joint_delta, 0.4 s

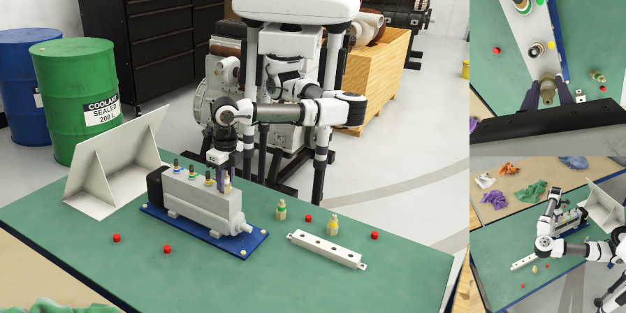R joints -48 95 84 111 83 94 46, 697 -64 183, 0 0 -100, -94 33 0, 32. Torso joints 664. Base. Camera 1612 250 809, -83 -26 -48, -30 95 1

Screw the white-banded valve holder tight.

R500483489502513514995468
